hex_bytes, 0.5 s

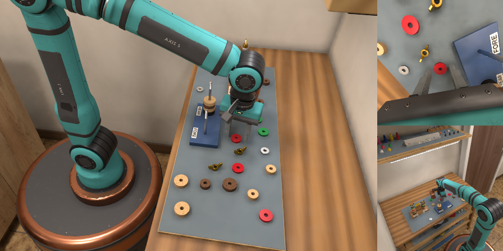R 146 673 641, 0 100 0, -93 0 37, 45. Camera 712, 0 71 71, 100 0 0

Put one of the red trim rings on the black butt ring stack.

7F880284E80080080097C
